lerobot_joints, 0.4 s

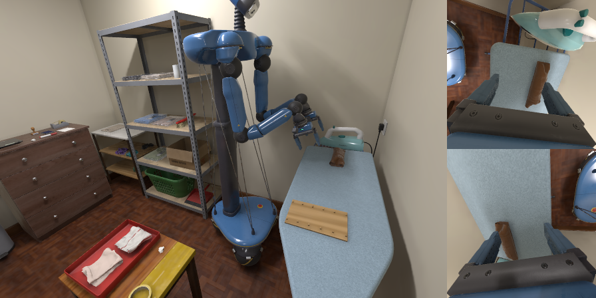R joints -23 0 123 -5 -100 -71, 466 -72 1006, 39 7 -92, -92 -2 -39, 90. L joints -13 -6 129 -7 -98 -78, 456 158 1008, 43 3 -90, 90 2 43, 90. Torso joints 770. Base. Camera 617 -1171 1476, -50 76 -41, 85 52 -8
{"right_j1.pos": -23.1, "right_j2.pos": 0.1, "right_j3.pos": 122.6, "right_j4.pos": -5.0, "right_j5.pos": -100.0, "right_j6.pos": -70.8, "right_grip.pos": 96, "left_j1.pos": -12.9, "left_j2.pos": -5.8, "left_j3.pos": 128.6, "left_j4.pos": -7.2, "left_j5.pos": -98.3, "left_j6.pos": -78.3, "left_grip.pos": 96, "t1.pos": 769.9, "forward.pos": 0.0, "left.pos": 0.0, "turn_left.pos": 0.0}

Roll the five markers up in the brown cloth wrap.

{"right_j1.pos": -27.6, "right_j2.pos": -13.2, "right_j3.pos": 134.1, "right_j4.pos": -11.0, "right_j5.pos": -93.7, "right_j6.pos": -67.3, "right_grip.pos": 96, "left_j1.pos": -18.2, "left_j2.pos": -21.0, "left_j3.pos": 138.8, "left_j4.pos": -17.3, "left_j5.pos": -89.7, "left_j6.pos": -74.6, "left_grip.pos": 96, "t1.pos": 770.0, "forward.pos": 0.0, "left.pos": 0.0, "turn_left.pos": 0.0}
